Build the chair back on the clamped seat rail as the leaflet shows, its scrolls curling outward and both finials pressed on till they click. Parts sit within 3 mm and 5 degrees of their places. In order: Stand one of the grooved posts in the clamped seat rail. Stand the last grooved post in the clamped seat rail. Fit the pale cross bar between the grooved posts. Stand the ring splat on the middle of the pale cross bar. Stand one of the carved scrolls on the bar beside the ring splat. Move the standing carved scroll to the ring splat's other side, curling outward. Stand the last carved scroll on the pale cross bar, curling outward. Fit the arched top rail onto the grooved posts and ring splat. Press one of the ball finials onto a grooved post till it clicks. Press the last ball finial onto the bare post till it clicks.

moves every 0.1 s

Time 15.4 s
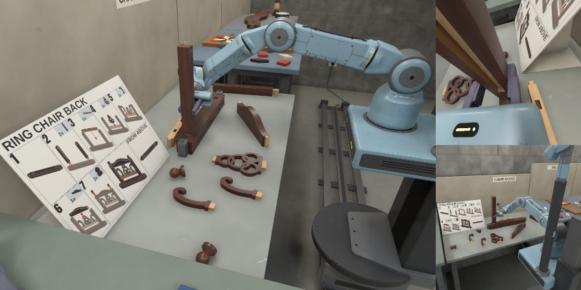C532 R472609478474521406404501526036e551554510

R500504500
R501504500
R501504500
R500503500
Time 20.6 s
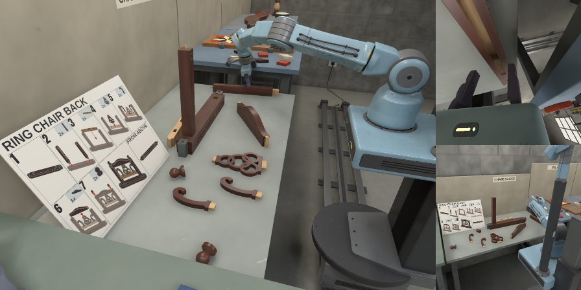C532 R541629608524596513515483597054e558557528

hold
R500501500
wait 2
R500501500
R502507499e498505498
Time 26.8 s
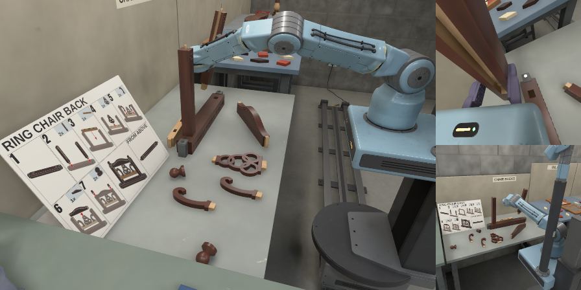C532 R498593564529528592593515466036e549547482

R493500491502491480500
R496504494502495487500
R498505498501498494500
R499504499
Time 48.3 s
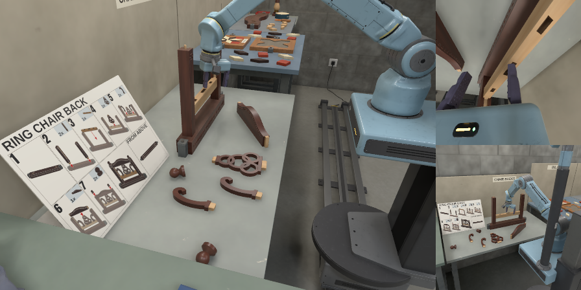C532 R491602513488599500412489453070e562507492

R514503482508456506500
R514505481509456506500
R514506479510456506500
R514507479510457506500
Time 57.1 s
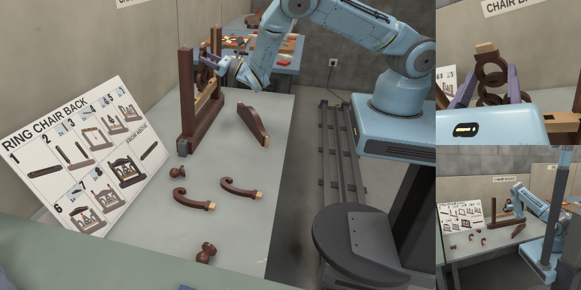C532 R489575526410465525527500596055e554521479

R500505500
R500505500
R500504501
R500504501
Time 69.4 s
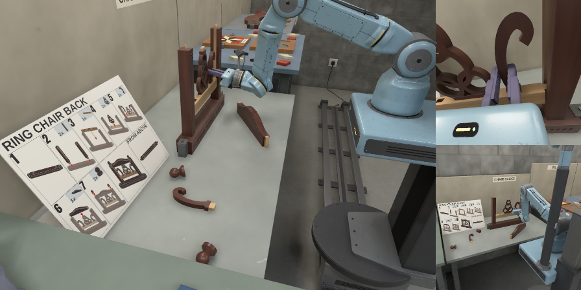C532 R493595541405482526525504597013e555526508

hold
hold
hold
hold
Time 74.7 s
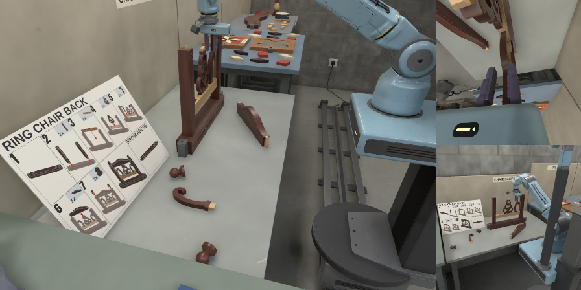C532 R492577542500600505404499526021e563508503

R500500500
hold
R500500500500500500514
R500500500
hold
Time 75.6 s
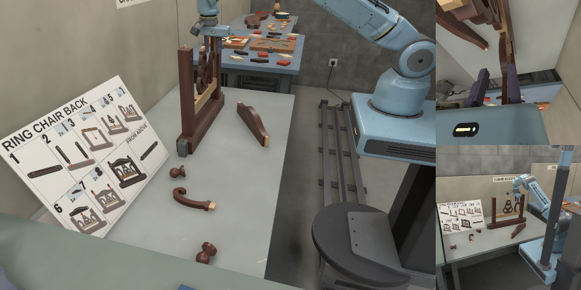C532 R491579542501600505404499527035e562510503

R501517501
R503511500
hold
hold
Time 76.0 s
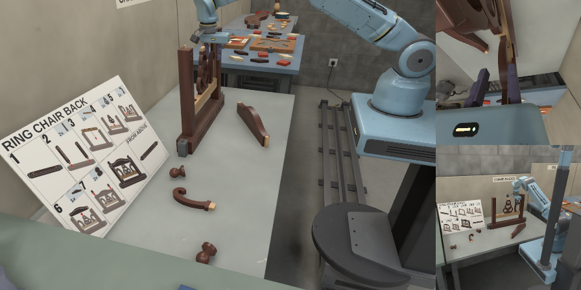C532 R492585542502600504404501527035e561512504

hold
R500500500500500500466
hold
hold
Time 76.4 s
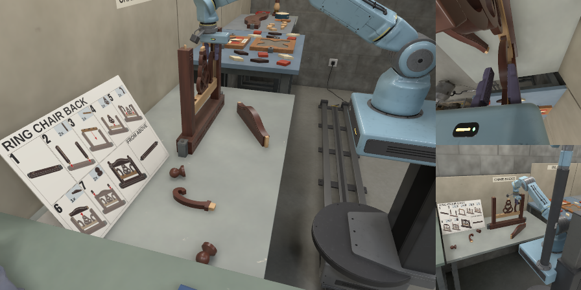C532 R492584542502600504404501527020e561512504

hold
hold
hold
R500499500
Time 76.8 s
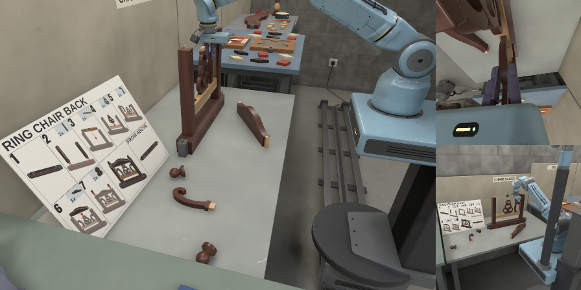C532 R492584542502600504404501527013e561512504

R501491499
R502481498500498500500
R504470494500494499500
R508464488499489498500
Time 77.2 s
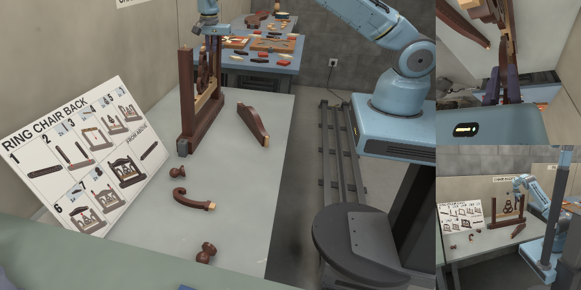C532 R493575541503600504402502521013e563508503

R513461478498481497500
R518464471496474496500
R520470466495468496500
R521477465494464497500
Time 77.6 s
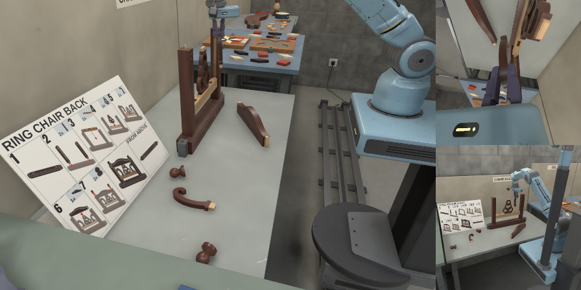C532 R501561528506600500402506480013e571496498

R518484466493463498500
R515488467491462499500
R511493470490463501500
R507496473489463504500
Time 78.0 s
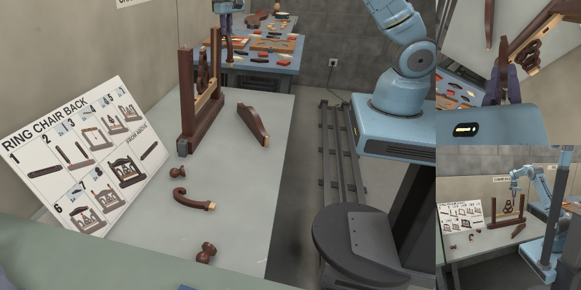C532 R507556514508599491428500430013e579487497

R502499477488463506500
R497502481488463509500
R491505485489464511500
R488506487490464513500
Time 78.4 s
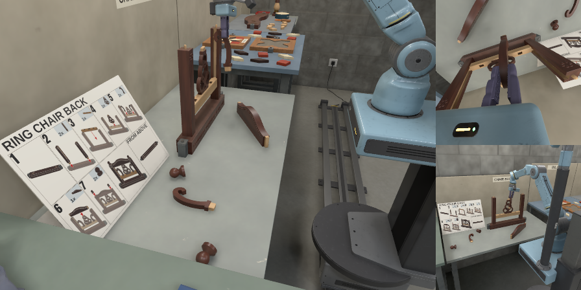C532 R505557506504597477476479405013e581486502

R484509490492464514500
R481510492494464515500
R479511492498463515500
R478512492502463515500
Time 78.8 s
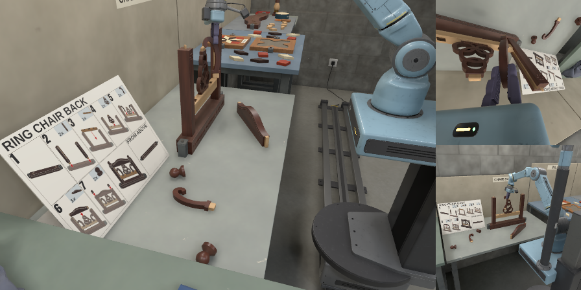C532 R497562502497596471534473410013e578491508

R478512492505462513500
R479512492508462510500
R480514491511462508500
R481515491512463506500
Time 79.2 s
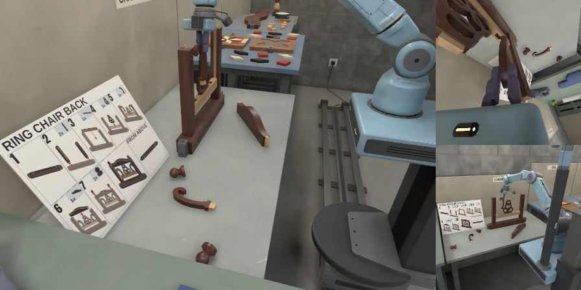C532 R488567499497598482581491442013e571499507

R484517492511468504500
R487519493510474502500
R491519495507482501500
R495517497504490500500
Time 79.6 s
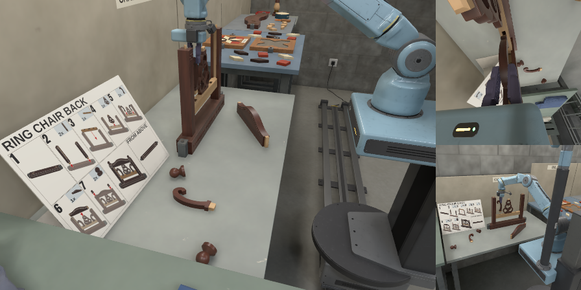C532 R483575496499600493596499472013e564506502

R499512500
R500507500
hold
R500501501
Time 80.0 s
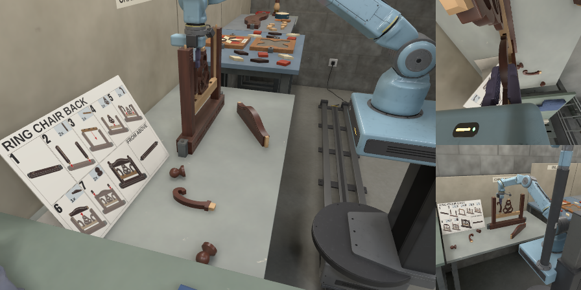C532 R483578496499600494596499473013e563508502

R500501500
hold
hold
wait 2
R501502500501500501500
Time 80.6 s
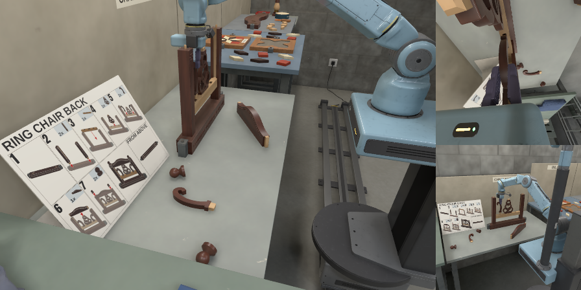C532 R483578496499600494596499473013e563508502

R501504499
R501504499
R500504499
R500504500
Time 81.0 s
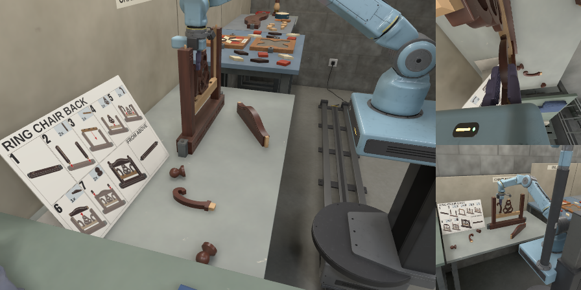C532 R483580496498600495596500473013e563508502

R500504500
R500505500
R500505500501500500500
R500505500
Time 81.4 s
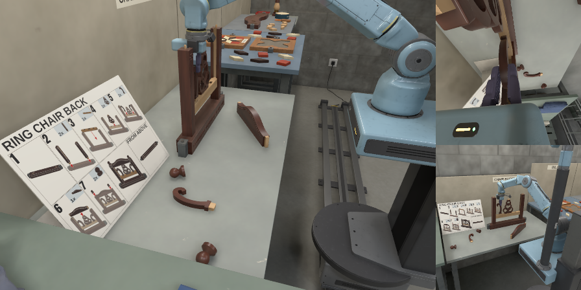C532 R483582496498600495596500473013e563508502

R500505500
R500505500
R500504500
R500504500
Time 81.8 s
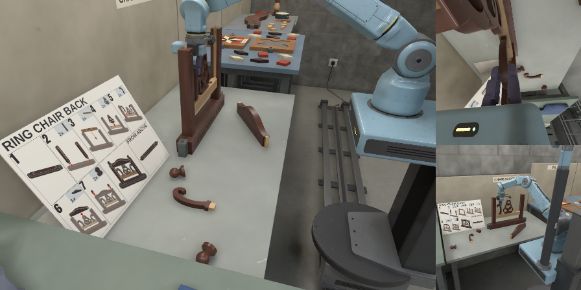C532 R483584496498600495596500473013e562509502

R500503500
hold
hold
R500500500
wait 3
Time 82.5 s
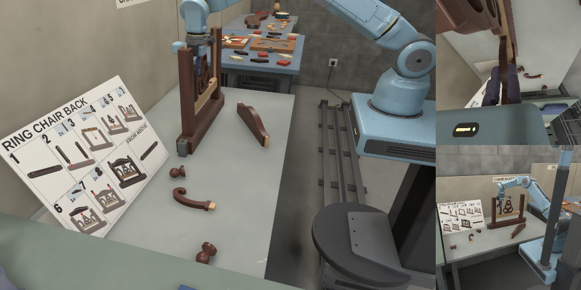C532 R483584496498600496596500473013e562509502

R500500500500500500521
hold
hold
hold
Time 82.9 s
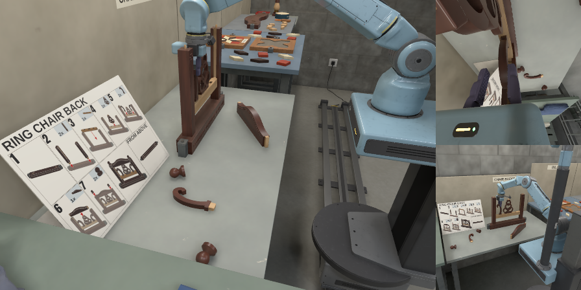C532 R483584496498600495596500473034e562509502

hold
hold
R500501500
R502502500
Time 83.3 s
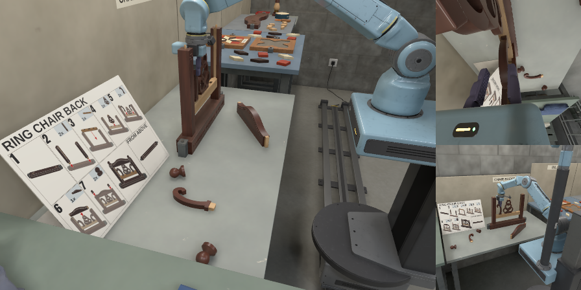C532 R483585496498600496596501473034e562509502

R503498500
R503487500
R502475500500499501500
R503463499500498501500
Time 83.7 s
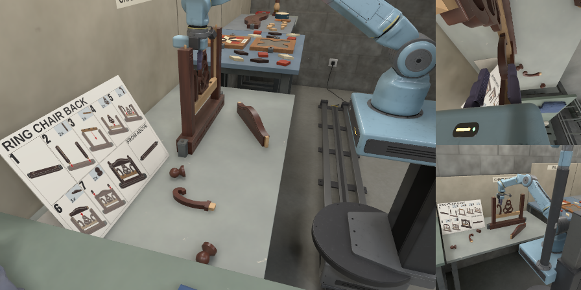C532 R484579495498600495596501474034e564506502

R507454495500496502500
R512449488500493504500
R517450480501489506500
R522462469502484508500
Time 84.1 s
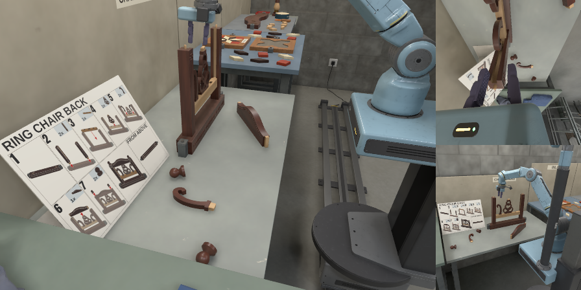C532 R489558491492600495598507484034e574493499

R524479460503480509500
R521497452504478509500
R515513450504478508500
R507526450504478506500
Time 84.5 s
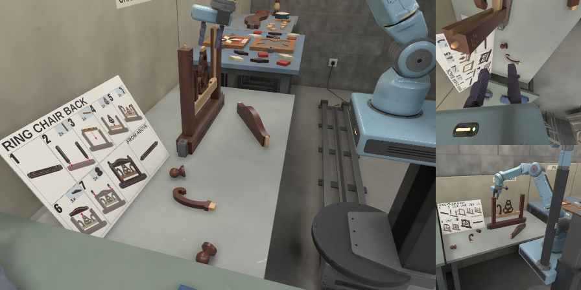C532 R499557469479598496596521520034e584482493

R501532452504480505500
R496538453504481503500
R493541457505482501500
R491543458505482500500
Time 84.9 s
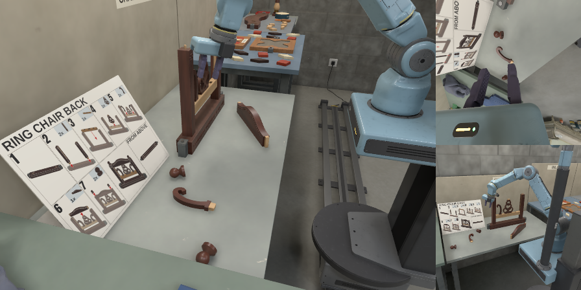C532 R497574449477597497585522548034e577488485

R490543459505482500500
R490543461506482500500
R491544461506482499500
R491545461506482498500
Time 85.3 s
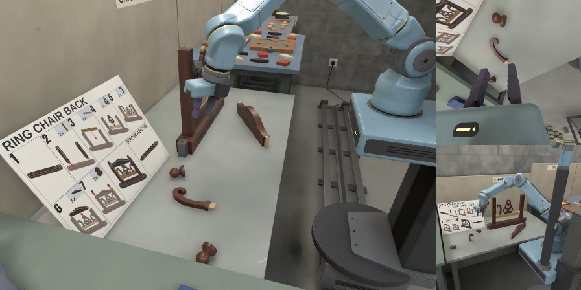C532 R493593431479598499569516571034e565502474

R492545462506482499500
R492545463506481499500
R492546464506481498500
R492547466506482497500
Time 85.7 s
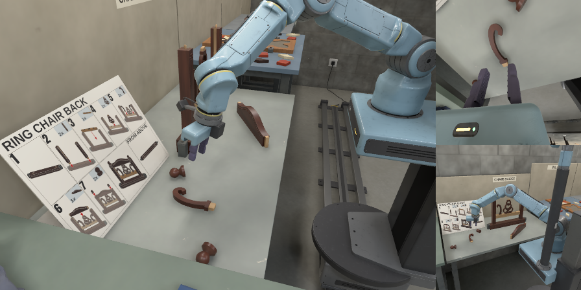C532 R490613416482598502547506588034e557521461

R493546469506484498500
R494542476504488499500
R495536483503491499500
R495526492502495499500
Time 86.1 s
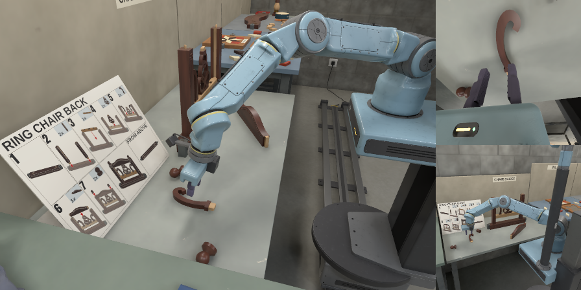C532 R488630406484599506531500595034e554541449

R497518496
R498510499500499500500
R499505500
hold
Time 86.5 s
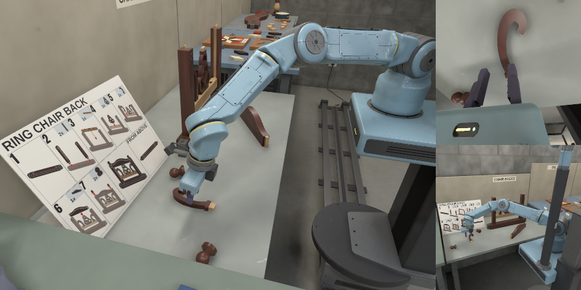C532 R487634406484599506530499595034e553547448

hold
hold
R499506501499500500500
R497513502
R496519502499500500500
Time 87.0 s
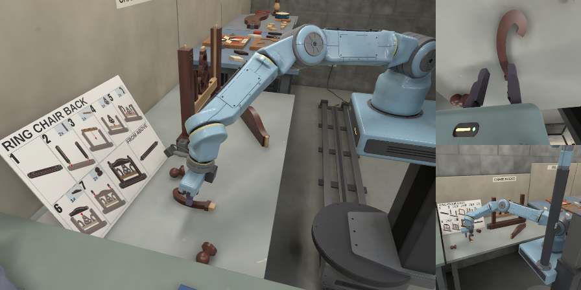C532 R486636406484599505530500595034e553550448

R497520501
R497515499
R497509498
R499504498
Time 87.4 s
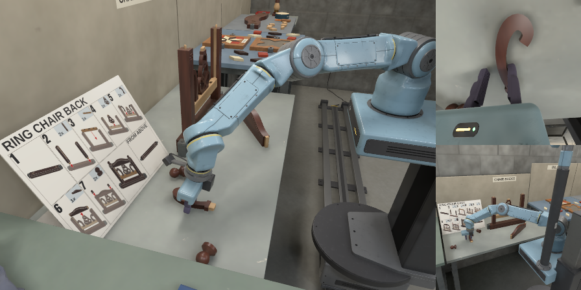C532 R485643406484599504530501595034e553556447

hold
R500500500
hold
R500500500500500500466
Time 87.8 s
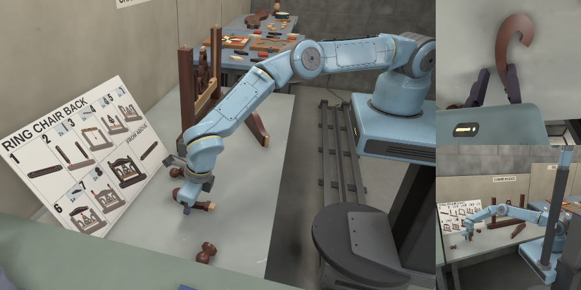C532 R485643406484599504530501595034e553557447

R500500500
hold
hold
hold
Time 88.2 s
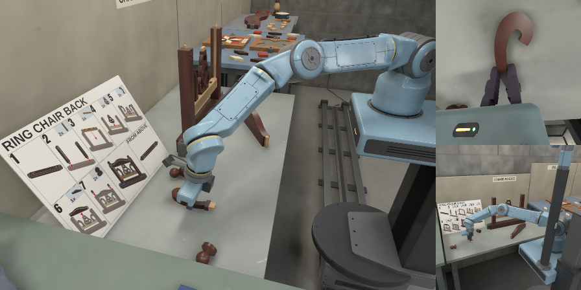C532 R485643406484599504530501595014e553557447

hold
R500499500
R501492502500500501500
R502483505499500501500
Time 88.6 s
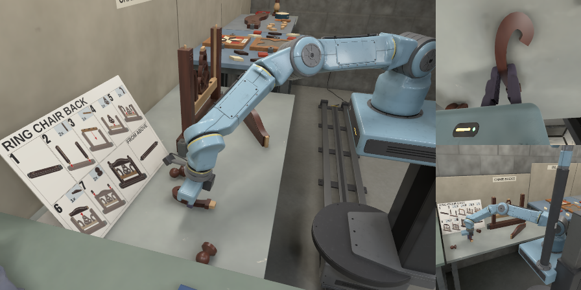C532 R485641407483598504530501595013e553555447

R505477514497499501500
R509475523495498502500
R513476532494497504500
R516480536493496504500
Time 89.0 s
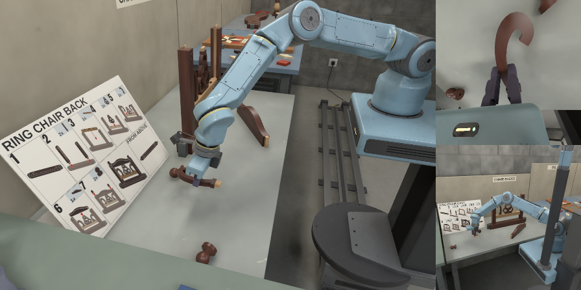C532 R489631417479598496526509596013e552536459

R518483542492496505500e505456550
R519485547491495507500
R520488549492495508500
R520490549493496508500
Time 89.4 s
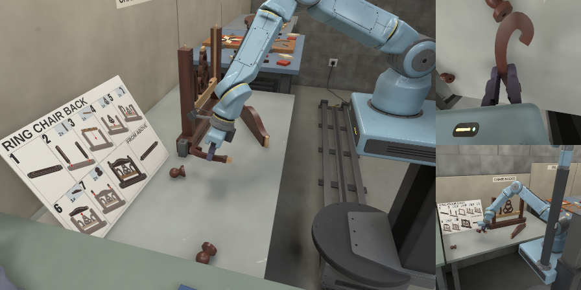C532 R497625437469593483517524596013e555518479

R519490547494496508500
R518491543495496509500
R516491540496497509500e517474481
R515489541496497510500e514480483
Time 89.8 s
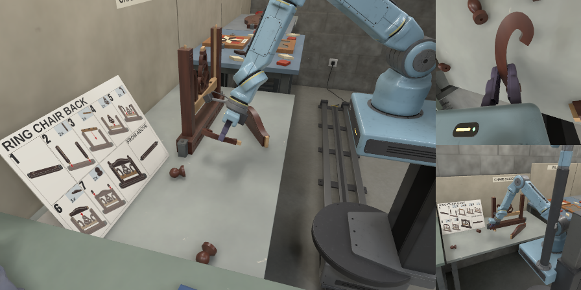C532 R505620456458587474509533594013e563505479

R514489545498498512500e510486492
R514487546499499515500
R513485548501500517500
R512484550503501519500
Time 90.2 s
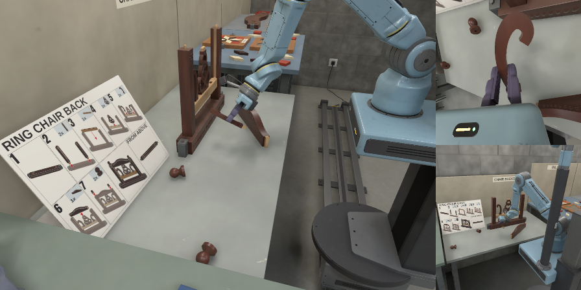C532 R511614477440575473500534594013e567499479

R511482550505503520500
R508481547506504521500
R505479548507506522500
R502478548508508522500
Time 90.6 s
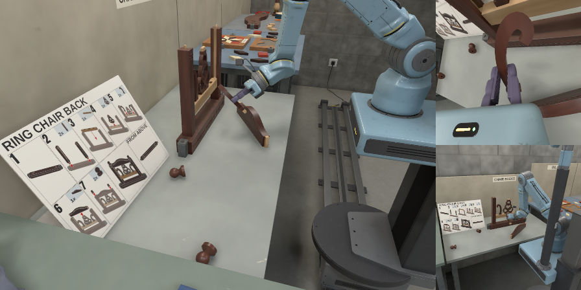C532 R514607496420557482498527596013e567499486

R498477546509509522500
R494476546510510523500
R488476546510511523500
R483475545510511523500e495513528
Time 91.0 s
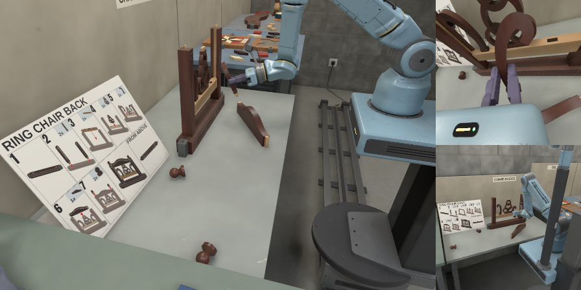C532 R510595518403525504507512599013e565502495

R477475545510511522500e495515528
R472476545510511522500
R472482539508510519500
R472489533507509517500
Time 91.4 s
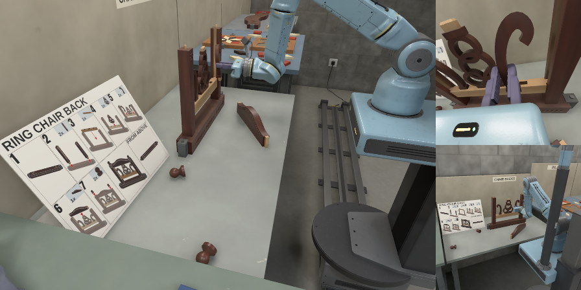C532 R499586537402494521521502598013e563510506

R477498524505507513500
R485508514503504507500
R493510506501502503500
R497508501
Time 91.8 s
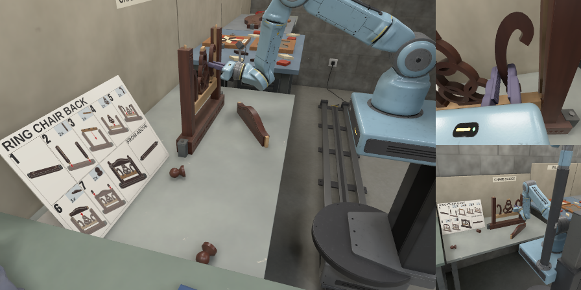C532 R493588542405483526527500596013e559519510

R499504499
R500502499
hold
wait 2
R500501500
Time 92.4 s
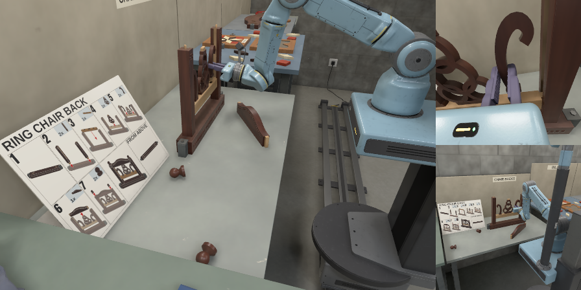C532 R493589542405483526527501596013e558520510

R500502499499500501500
R500503498498500501500
R500503498498499501500
R500504499
